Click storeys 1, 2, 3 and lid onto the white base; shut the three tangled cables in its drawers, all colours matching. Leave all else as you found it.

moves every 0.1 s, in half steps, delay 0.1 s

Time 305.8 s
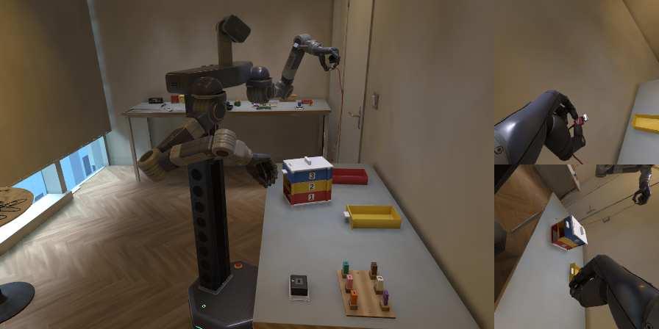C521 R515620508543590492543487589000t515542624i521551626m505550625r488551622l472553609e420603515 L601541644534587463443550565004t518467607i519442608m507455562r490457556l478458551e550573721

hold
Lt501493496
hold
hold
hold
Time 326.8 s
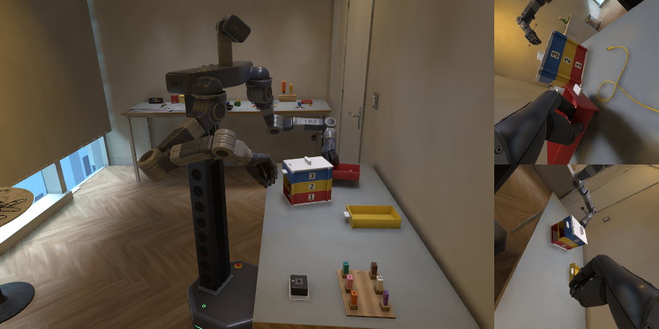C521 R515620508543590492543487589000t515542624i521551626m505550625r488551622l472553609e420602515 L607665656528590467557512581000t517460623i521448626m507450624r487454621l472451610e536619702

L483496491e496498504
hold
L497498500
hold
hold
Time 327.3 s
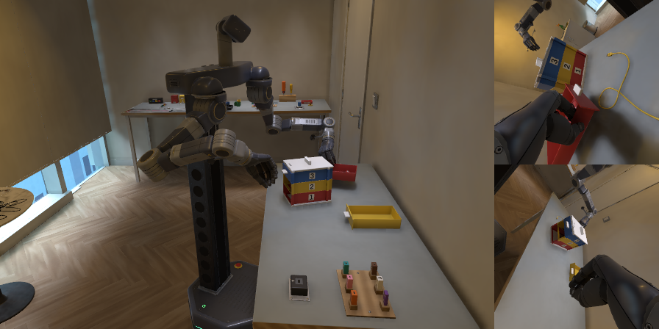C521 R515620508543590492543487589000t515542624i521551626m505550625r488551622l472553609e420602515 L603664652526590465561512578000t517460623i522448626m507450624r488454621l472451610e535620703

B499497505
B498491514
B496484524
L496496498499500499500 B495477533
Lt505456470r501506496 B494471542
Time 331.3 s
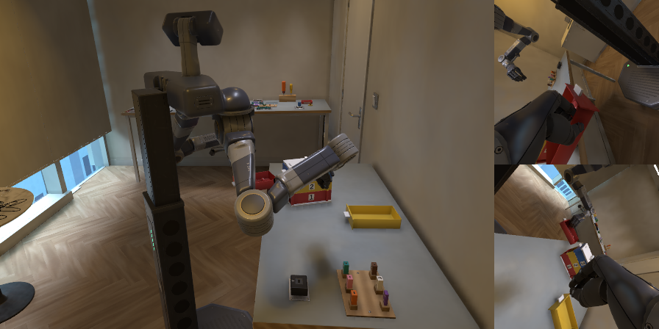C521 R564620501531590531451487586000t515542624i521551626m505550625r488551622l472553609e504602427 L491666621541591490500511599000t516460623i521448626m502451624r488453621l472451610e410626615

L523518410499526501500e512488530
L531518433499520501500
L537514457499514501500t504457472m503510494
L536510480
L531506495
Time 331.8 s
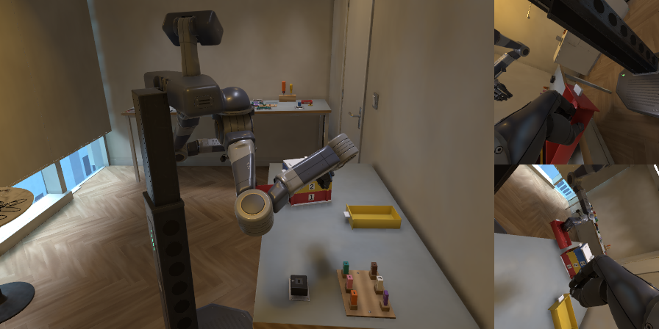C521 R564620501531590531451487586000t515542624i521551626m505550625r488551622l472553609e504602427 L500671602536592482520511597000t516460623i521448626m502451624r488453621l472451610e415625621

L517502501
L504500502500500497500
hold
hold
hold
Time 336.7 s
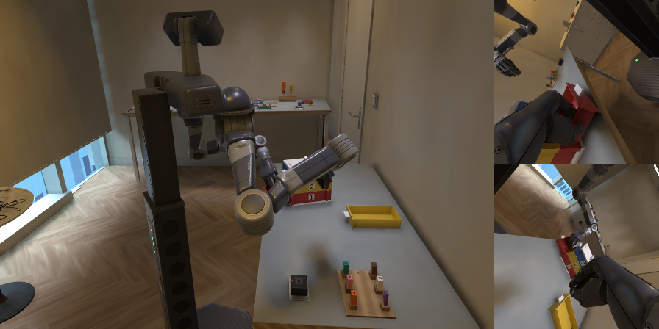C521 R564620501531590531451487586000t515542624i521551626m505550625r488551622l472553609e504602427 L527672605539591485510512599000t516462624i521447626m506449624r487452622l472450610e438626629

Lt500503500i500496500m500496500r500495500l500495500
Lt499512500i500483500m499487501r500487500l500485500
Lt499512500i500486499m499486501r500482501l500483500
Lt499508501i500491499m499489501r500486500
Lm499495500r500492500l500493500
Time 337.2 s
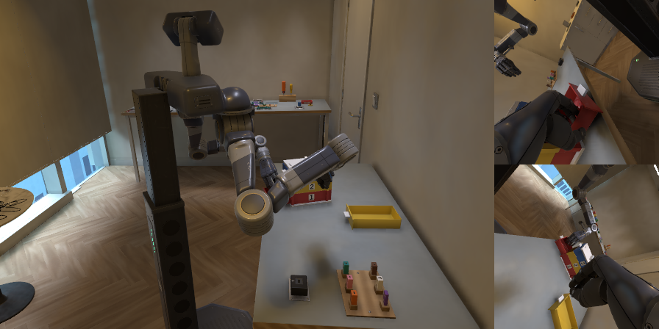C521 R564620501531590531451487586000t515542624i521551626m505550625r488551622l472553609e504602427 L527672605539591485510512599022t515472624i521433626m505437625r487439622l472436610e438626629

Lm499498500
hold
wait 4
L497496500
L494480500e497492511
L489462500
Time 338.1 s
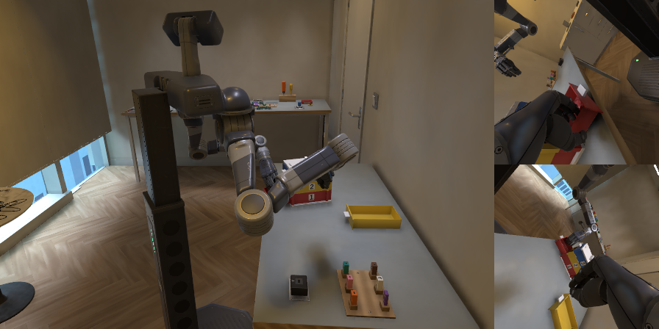C521 R564620501531590531451487586000t515542624i521551626m505550625r488551622l472553609e504602427 L527672605539591485510512599028t515475625i521432625m504432625r487431622l472429610e438626629

L469458499500502497500
L446466498500504494500
L428482499500504492500
L418498500500504489500e424512453
L421514500500504489500
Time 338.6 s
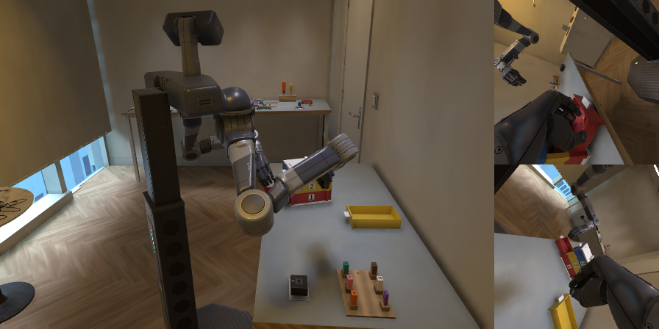C521 R564620501531590531451487586000t515542624i521551626m505550625r488551622l472553609e504602427 L516663605542589485512511599028t515475625i521432625m504432625r487431622l472429610e427626626

L434528499500506492500
L462544500
L486558502500502500500
L499560501
L506552500
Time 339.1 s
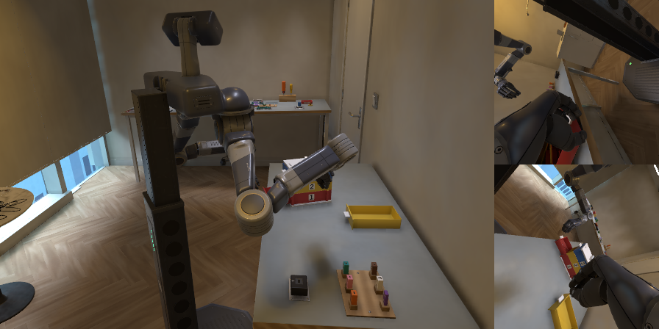C521 R564620501531590531451487586000t515542624i521551626m505550625r488551622l472553609e504602427 L503672605548586484516510598028t515475625i521432625m504432625r487431622l472429610e415628615

L510532502
L514512503
L518500505
L521494505
L523492504
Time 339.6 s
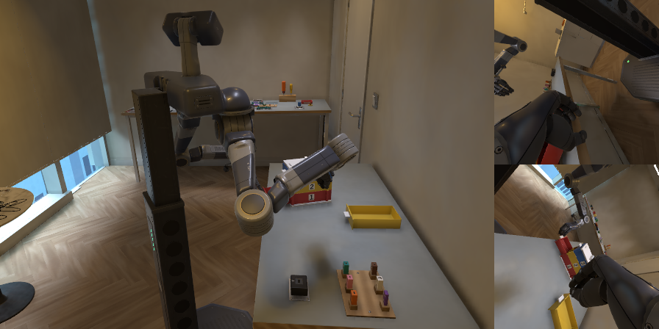C521 R564620501531590531451487586000t515542624i521551626m505550625r488551622l472553609e504602427 L507680606548586483516510598028t515475625i521432625m504432625r487431622l472429610e419630616

L521490505
L521490505
L524492505
L532496505
L539498507l500500499
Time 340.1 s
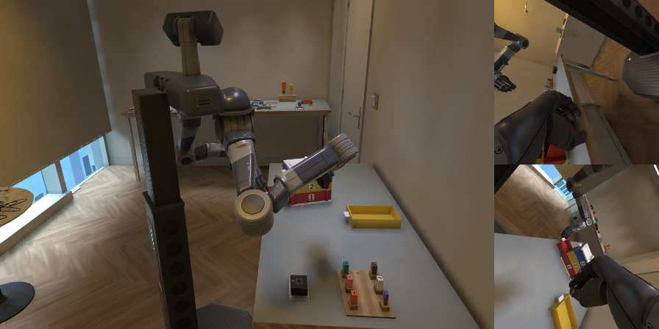C521 R564620501531590531451487586000t515542624i521551626m505550625r488551622l472553609e504602427 L513678607548586483516510598028t515475625i521432625m504432625r487431622l473429610e425629620

L544498509
L544498509
L541498509
L538500508
L530500505
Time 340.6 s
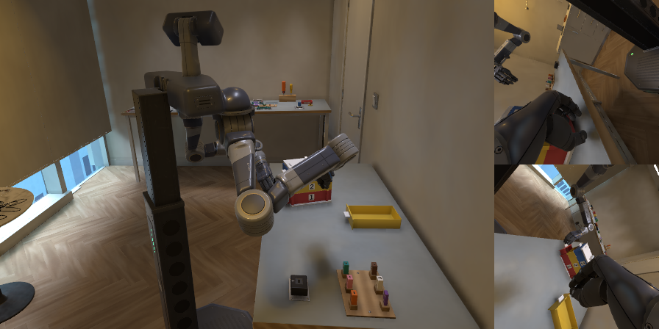C521 R564620501531590531451487586000t515542624i521551626m505550625r488551622l472553609e504602427 L525678609547587483516510598028t515475625i521432625m504432625r487431622l473429609e436627626

L520498504l500500501
L514498503
L511498503
L507498502
hold
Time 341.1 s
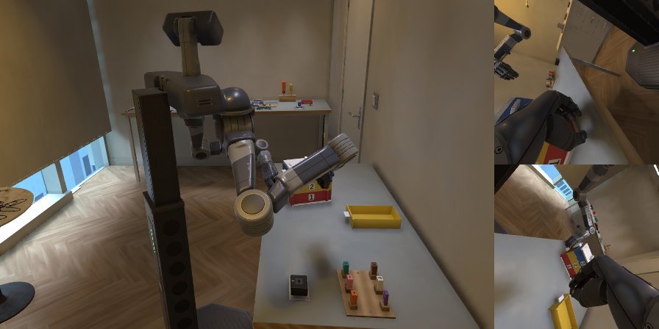C521 R564620501531590531451487586000t515542624i521551626m505550625r488551622l472553609e504602427 L531678610548586483516510598028t515475625i521432625m504432625r487431622l473429610e442626629

Ll498501500
hold
Ll497501499
hold
R501500501 L497500500l496502500
R511508509500502500500t501498500i500502500m499505500r499505500l500505501 L480496496e482500498
R526520519500504500500t500488501i500512501m499515501r500509500l501510501 L462490494e462506489
R544532530500508500500t500482501i501518500m500518501r500519500l500517500 L448484494l499500500e453510481
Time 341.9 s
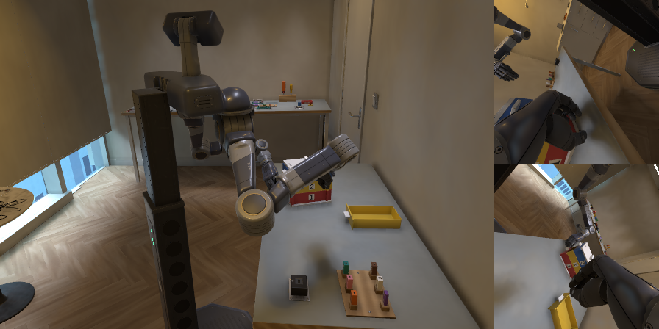C521 R565621502531590531451487586000t515541624i521552626m504550625r488552622l472554609e505603427 L531677610548586484516510598028t515475625i521432625m504432625r487431622l472430609e440626629

R558540536500510500500t500484500i500517499m500516500l500512500 L443476498500498500500l501499500e448508480
R566544542500510497500i499510499r500511500l501509499 L447460511499490501500l502499500
R569546545500512497500t500496500l500505500 L451444524497482503500
R569548545500512500500e551510532 L455430534498478504500
R569546545500512500500e553504533 L458422540498476504500
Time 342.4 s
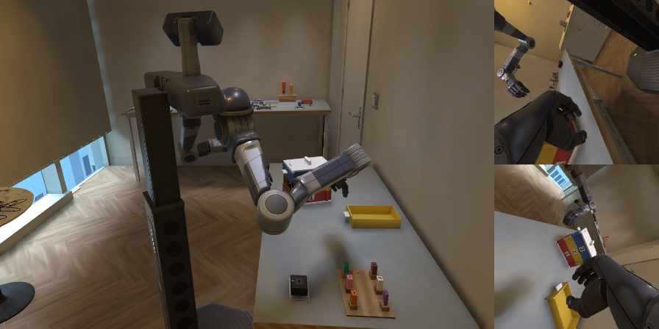C521 R580631511533590529458487590032t515524624i521570625m504570625r487571622l473571609e518606434 L518670611549586486510510599028t515475625i521432625m504432625r487431622l472429609e426628623

R569546545500512497500e551506537 L457420542497476503500
R569548545500512497500e549508541 L459420544497476503500
R571548544500512497500e548508546 L459418544498476504500
R566550542500512497500e545508548 L459418544498476504500
R553556533501510499500e532512544 L460420542497476503500
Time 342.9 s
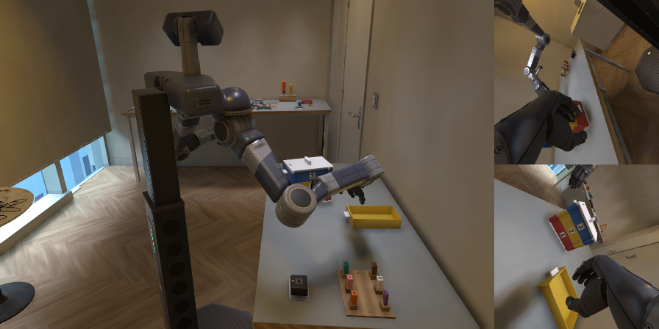C521 R600645524536590524468487594033t515522625i521571625m504571625r487571622l472573610e533608445 L507648623548588496487512598028t515475625i521432625m504432625r487431622l473429609e415624622

R536558521501506499500 L462422541497476503500
R518546511500504497500 L463424540498478504500
R506532503 L465432536500480503500e477468522
R500516500 L474450525499484501500e480474516
R499504499500500500500 L484468515499490501500
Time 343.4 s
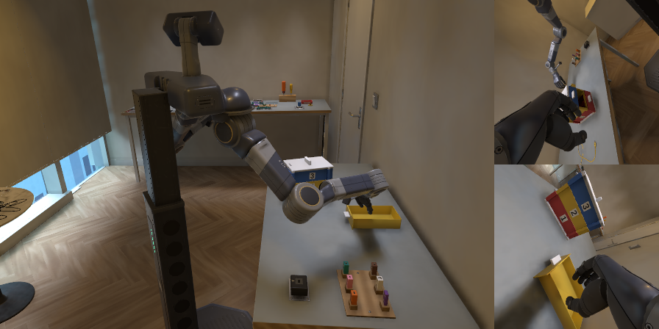C521 R611659531538590522474488596033t515522625i521571625m504571625r487571622l472573610e537611454 L496626636545589505464513593028t515475625i521432625m504432625r487431622l473429609e408617627

R499500499 L491484508500496500500
L497494503
hold
hold
hold
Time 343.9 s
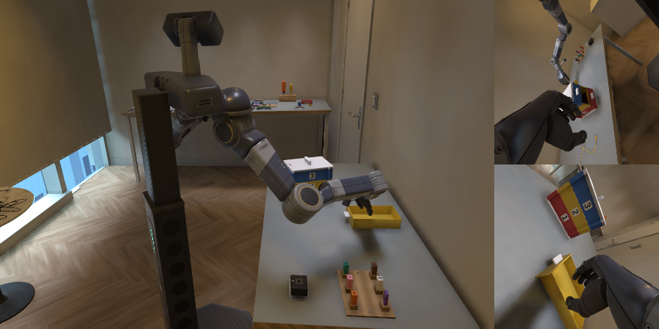C521 R611661531538590522474488596033t515522625i521571625m504571625r487571622l472573610e537612454 L493620639544590507458513590028t515475625i521432625m504432625r487431622l473429609e406615628

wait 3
L499500499
hold
hold
R497518500t500506500i500496500m500496500r500495500l500496500
R499538501t500507500m500495500r500494500
R499550501i500495500m500495500r500494500l500495500
R497552500t500505500i500495500m500495500r500494500l500494500
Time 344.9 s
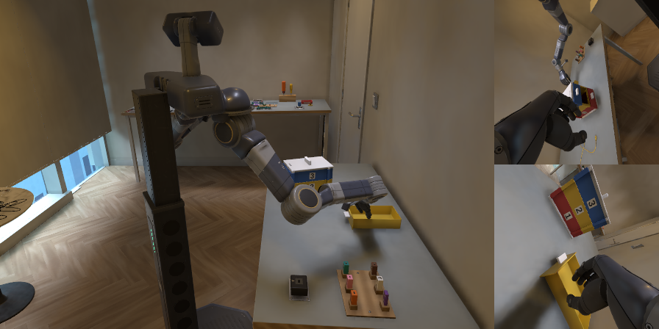C521 R611666531538590522474488596025t515528625i521567625m504567625r487567622l472570610e537613456 L493620639544590507458513590028t515475625i521432625m504432625r487431622l473429609e406615628

R497546500t500505500i500495500m500495500r500494500l500494500e498510515
R499536499i500495500m500495500r500494500l501494500e502504511
R499520499t500505500i500495500m500495500r500494500l501494500
Rt500505500i500495500m500495500r500494500l500494500
Rt500505500i500495500m500495500r500494500l500494500
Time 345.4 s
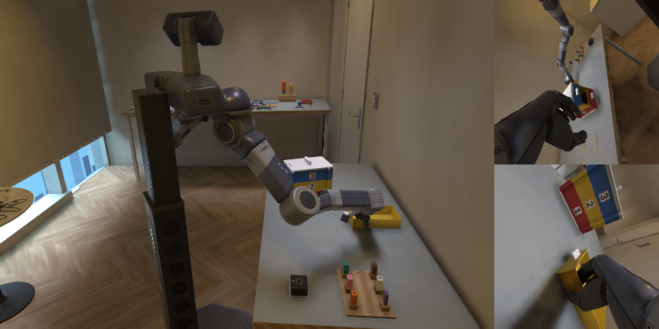C521 R611676531538590522474488596011t515534625i521560625m504560625r487558622l473561610e536616459 L493620639544590507458513590028t515475625i521432625m504432625r487431622l473429609e406615628

Rt500505500i500495500m500495500r500494499l500494500
Rt500505500i500495500m500495500l500495500
Rt500502500i500497500m500495500
Rt502520491i500489495m500496497r500498500l500498499
Rt505538477i499479489m501492494
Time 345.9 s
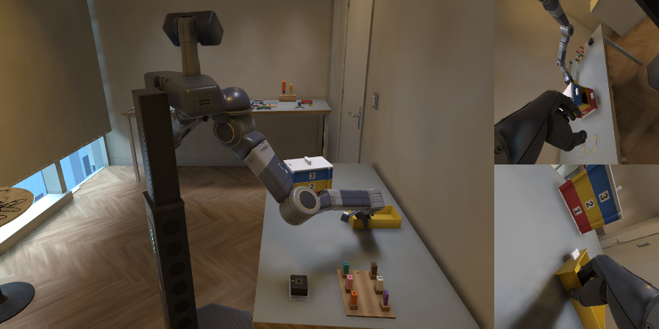C521 R611676531538590522474488596001t515538625i521556626m504552626r487551621l472553610e536616459 L493620639544590507458513590028t515475625i521432625m504432625r487431622l473429609e406615628

Rt509549463i498472483m501488491
Rt508546466r502492496
Rt507544468i499470483m501485492r502491495l500499500
Rt507543469
R497494500i498469482r501493497
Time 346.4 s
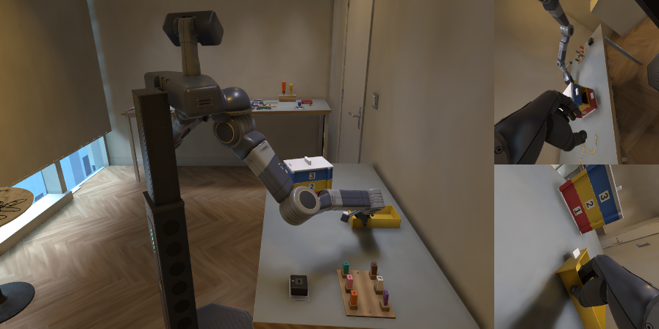C521 R611676531538590522474488596000t516544623i521556625m503552624r488549621l472552609e536616459 L493620639544590507458513590028t515475625i521432625m504432625r487431622l473429609e406615628

R496480498t506543468m502487493r501495498
R493464498
R477460496500496500500
R459462494501494499500
R441476495501492499500
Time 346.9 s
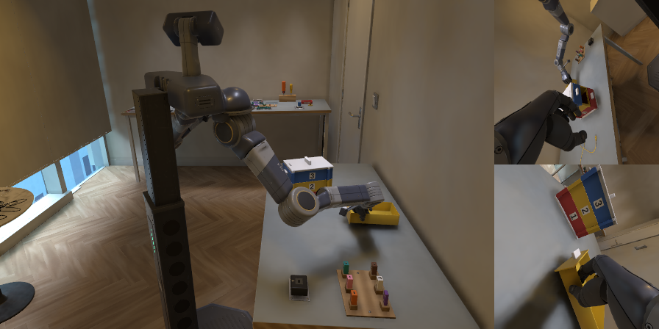C521 R609670531538590522473488596000t519544623i521556625m509552625r488548621l472551609e535615456 L493620639544590507458513590028t515475625i521432625m504432625r487431622l473429609e406615628

R428492496501490501500e460510474
R439500496501490501500e468508480
R461500496500494500500
R480500499500496500500
Rt503543469m497486491r500495497
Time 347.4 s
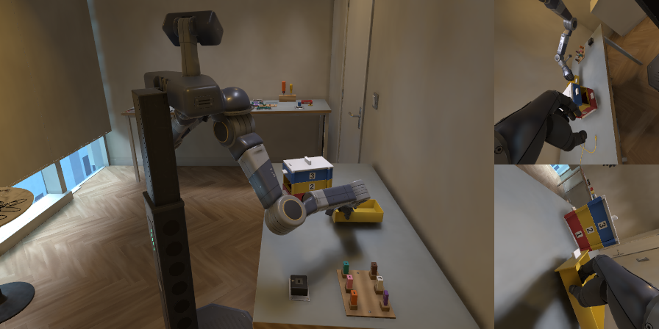C521 R593667530536590526466487593000t519544623i521556625m508552625r488548621l472551609e525618450 L493620639544590507458513590028t515475625i521432625m504432625r487431622l473429609e406615628

hold
hold
Rm501488494r501494497 B500501499
B496505490
B489513474
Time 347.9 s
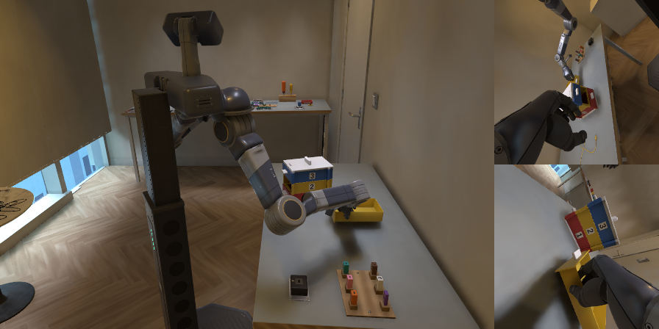C521 R593667530536590526465487593000t517544623i521556625m501551624r487547620l472551609e525618450 L493620639544590507459513590028t515475625i521432625m504432625r487431622l473429609e406615628

Rt503542470i498468482r502496498 B482522457
B477528445
B475531440
Ri498468481m504489493r501494497 B476530442
B480525450
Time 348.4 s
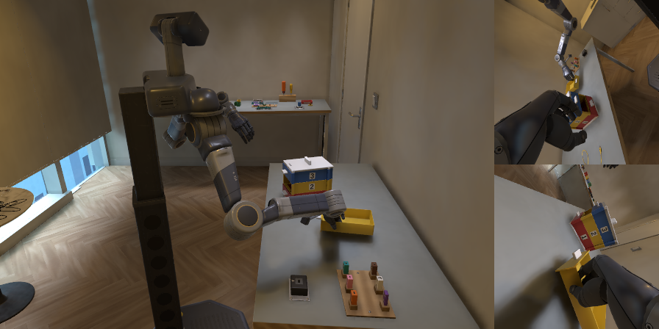C521 R574667510541589519483487598000t517544623i521556626m502551624r488548621l472551609e496618445 L496620636545589499476513596028t515475625i521432625m504432625r487431622l473429609e409615641

B486518464
B493509481
hold
hold
hold
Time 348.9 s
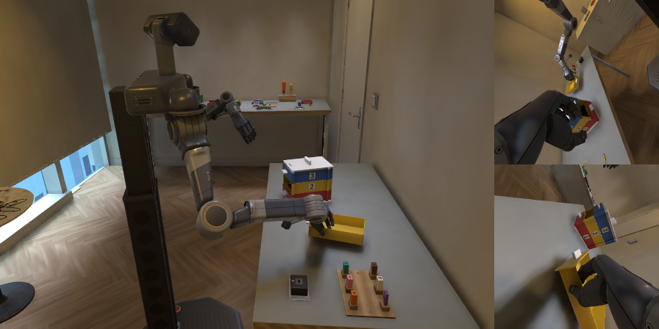C521 R565667503542590515493487599000t518544623i521556626m508552624r488547620l472551609e477618445 L499620635544590495485513598028t515475625i521432625m504432625r487431622l473429609e413615649

Rt501542470m497487492
hold
hold
R497498500t501542471i498467481m502489494
hold
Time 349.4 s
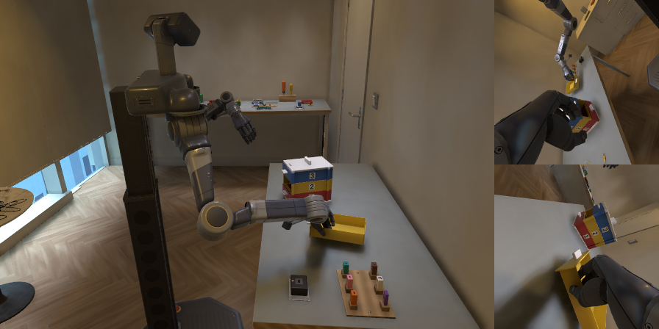C521 R565667503542590515493487599000t517544623i521556626m502551624r488547620l472551609e477618444 L499620635544590495485513598028t515475625i521432625m504432625r487431622l473429609e413615649

hold
R496498498
R483494502500494500500
R469488507500488500500
R454482510500482500500
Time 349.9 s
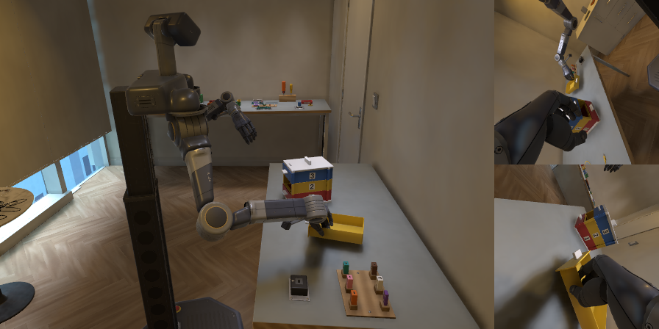C521 R563667503541590516489487599000t517544623i520556626m501551624r488547620l472551609e476618444 L499620635544590495485513598028t515475625i521432625m504432625r487431622l473429609e413615649

R444482511499476499500i498467480
R446488509499474499500
R454500510500478500500t500541471e492494491
R469518507500486500500e493500498
R479532503
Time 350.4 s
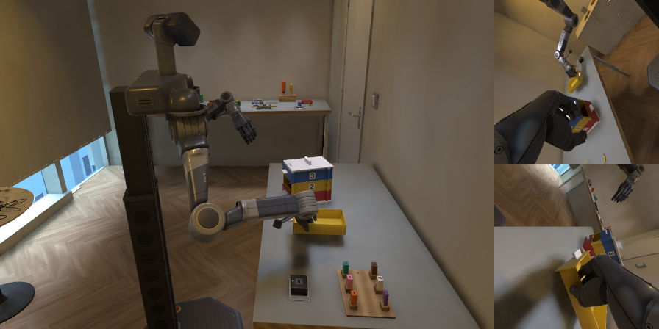C521 R550665506538590523470488595000t517544623i521556626m502551624r488547620l472551609e472618442 L499620635544590495485513598028t515475625i521432625m504432625r487431622l473429609e413615649

R487532501
R494524500501500501500
R499514499t500541472i498466480m504488493
hold
R500500500
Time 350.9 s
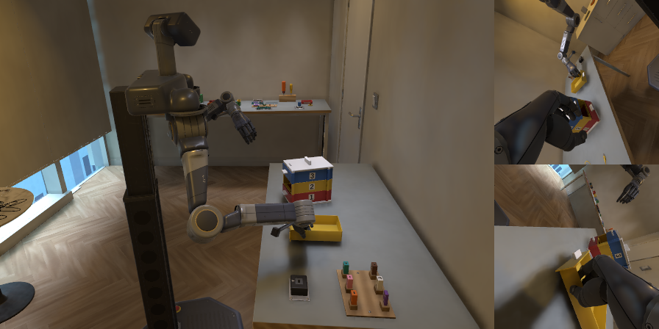C521 R548671507537590524469488594000t517544623i521556626m501551624r488547620l472551609e470620444 L499620635544590495485513598028t515475625i521432625m504432625r487431622l473429609e413615649

hold
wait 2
R497510500499502499500
R497522500
R496522498
R497516500
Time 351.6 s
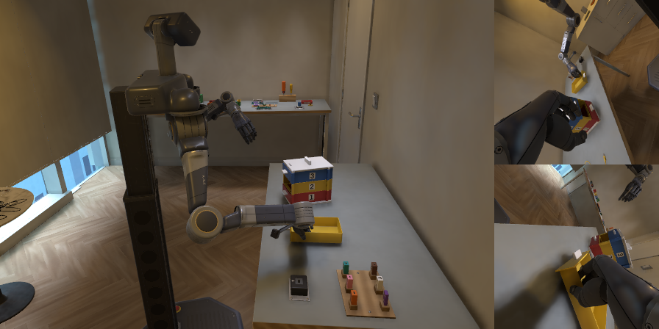C521 R548673507537590523469489594000t517544623i520556626m501551624r488547620l472551609e469621445 L499620635544590495485513598028t515475625i521432625m504432625r487431622l473429609e413615649

R499508499t499541472i498466479
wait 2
Rt498533481i498473486m503489494r501496498
R500502500t498512495i500490496m501497498r500499499
Rt500499500i500501500m500501500r500501500l500501500
R499502499t500498500i499502500m500502500r500502500l500503500
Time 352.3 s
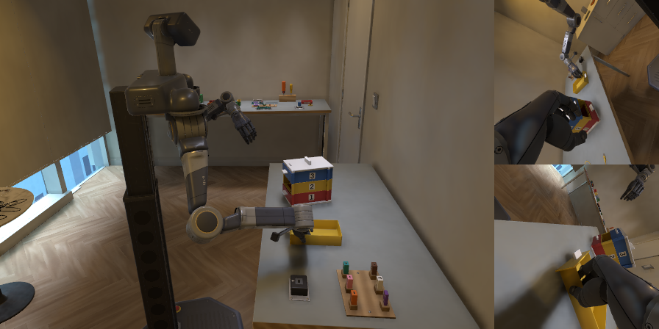C521 R548676507537590523469489595000t517543623i521557626m501551624r488548620l472551609e469622446 L499620635544590495485513598028t515475625i521432625m504432625r487431622l473429609e413615649

Rt500497500i499503500m500503500r500503500l500504500
R499498499t499497500i500504500m499504500r500504500l500505500
R497480500t499486501i500512499m499512500r499515501l500515500
R497460500t499484501i500512499m500514500r499519501l499515501e502486485
R499446499t499486501i500508500m502513501r499516501e504482480
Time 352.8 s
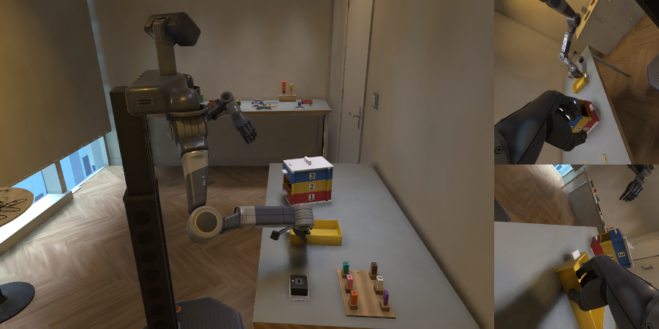C521 R548675507538590523469489595009t516537623i521563626m501558624r488554621l472559609e469621446 L499620635544590495485513598028t515475625i521432625m504432625r487431622l473429609e413615649

R497440497r500510500l501508500e504482480
R492438491m502503501r501504500e498482480
R485434481500502500500m502501500r501502500e488480478
R473428468501504501500l500501500e471478475
R463424458503504500500e461476473
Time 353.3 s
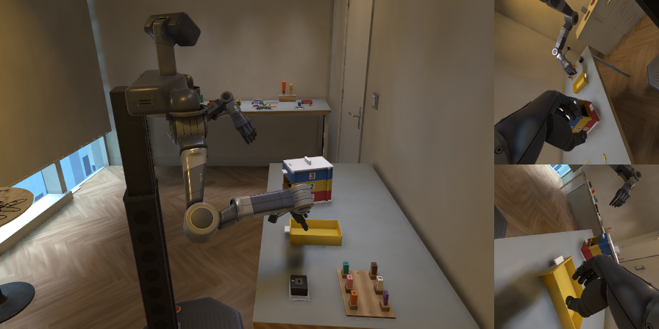C521 R546658505538590522470489595033t515523624i521571626m503570625r488571621l473573609e468616440 L499620635544590495485513598028t515475625i521432625m504432625r487431622l473429609e413615649

R462420453501504499500e459474473
R461420452500504500500e460474474
R461422452501504501500e463472477
R462422453501504501500e464470479
R465426456501504501500e468470480
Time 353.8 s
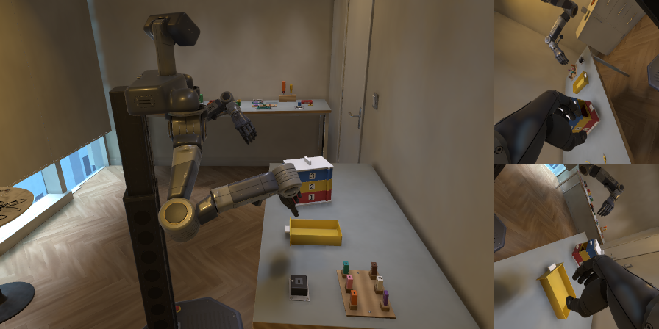C521 R536636492539590522474488596033t515523624i521571626m504571625r488571621l472574609e456609433 L499620635544590495485513598028t515475625i521432625m504432625r487431622l473429609e413615649

R466432461501504501500e472472482
R474450469500504500500
R482468481
R492484491
hold
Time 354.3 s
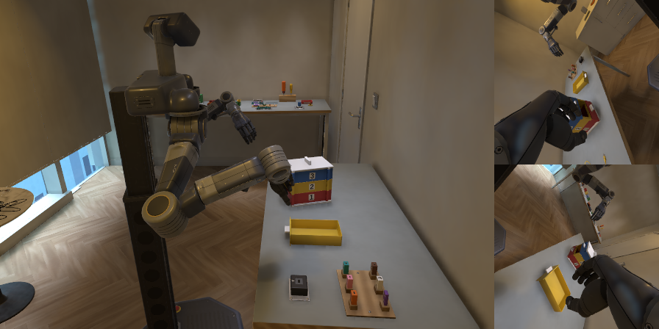C521 R528620482539590521478487597033t515523624i521571626m504571625r488571621l472574609e449603429 L499620635544590495485513598028t515475625i521432625m504432625r487431622l473429609e413615649

hold
hold
hold
hold
B500502498
B502508493
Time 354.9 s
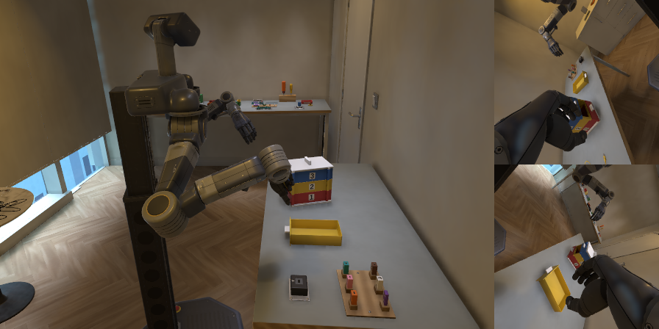C521 R528620482539590521477487597033t515523624i521571626m504571625r488571621l472574609e449602429 L499620635544590495485513598028t515475625i521432625m504432625r487431622l473429609e413615649

R497498500 B504516485
B506524477
B508532470
B510540463
B512546457
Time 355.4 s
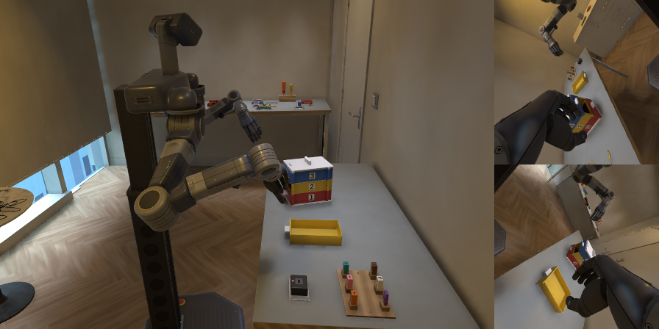C521 R525620485540590519484487598033t515523624i521571626m504571625r488571621l472574609e442602438 L506620640544590492492512599028t515475625i521432625m504432625r487431622l473429609e421615660

B513551451
B515556447
B516559443
B517562441
B518564439
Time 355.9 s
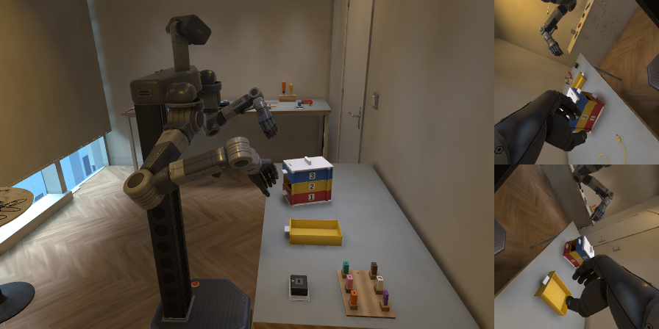C521 R514620499544590509506487599033t515523624i521571626m504571625r488571621l472574609e425602467 L530620654541590483514513598028t515475625i521432625m504432625r487431622l473429609e448615689

B518565438
B518564438
B518562440
B517560443
B515556446
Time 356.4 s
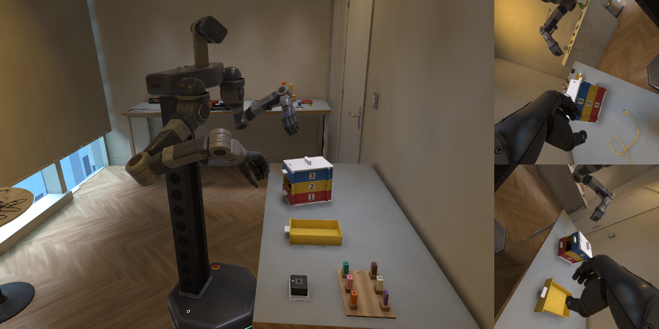C521 R507620517544590498529487595033t515523624i521571626m504571625r488571621l472574609e413603506 L559620664536590473536513592028t515475625i521432625m504432625r487431622l473429609e488615717

B514552450
B512546456
B510540462
B508534468
B507526475
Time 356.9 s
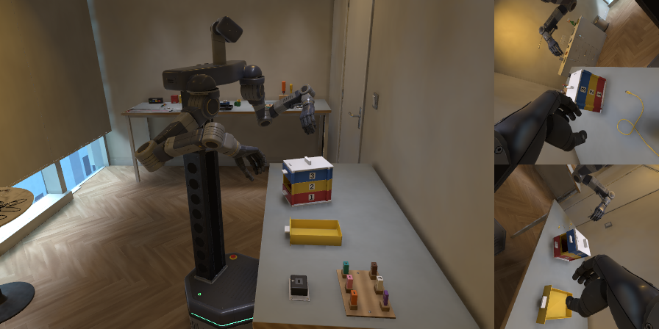C521 R505620529543590491544488589033t515523624i521571626m504571625r488571621l472574609e410603538 L580620666531590468551513585028t515475625i521432625m504432625r487431622l473429609e522615731

B505518483
B502510491
hold
hold
hold
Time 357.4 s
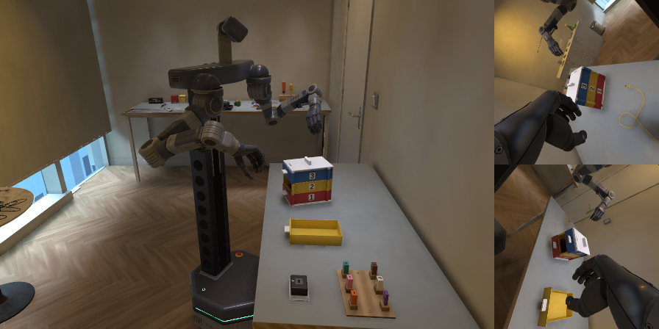C521 R505620533543590489549487586033t515523624i521571626m504571625r488571621l472574609e410603548 L587620665529590466556513582028t515475625i521432625m504432625r487431622l473429609e533615734

hold
hold
hold
hold
hold
